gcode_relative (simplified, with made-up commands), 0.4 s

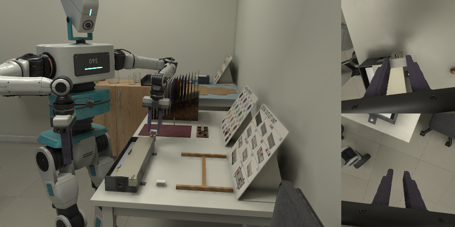R 374 -326 148, 0 0 -100, 67 -74 0, 23. L 317 224 100, -7 -4 -100, 87 49 -9, 35. Base. Camera 1223 -912 579, -56 79 -26, 81 58 1

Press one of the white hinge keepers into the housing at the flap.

T2 G91 G1 X-1.9 Y-0.9 Z-8.4 A0.0 B0.0 C0.0 S25.1
